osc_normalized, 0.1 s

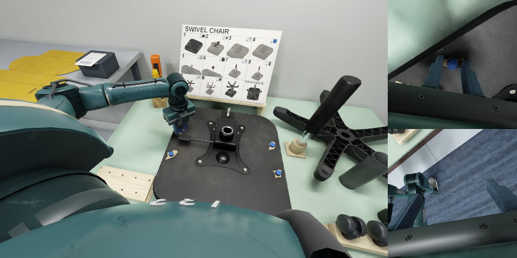R 267 -422 251, -1 0 -100, 0 -100 0, 110. L 445 319 92, -1 0 -100, 91 -42 0, 30. Base. Head 32 48. Camera 96 41 585, 57 35 -74, 52 -85 0

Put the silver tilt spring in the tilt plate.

[0.000, 0.000, 0.000, 0.000, 0.000, 0.000, -1.00, -0.002, 0.000, 0.012, 0.000, 0.000, 0.000, 0.46, 0.000, 0.000, 0.000, 0.000, 0.000]
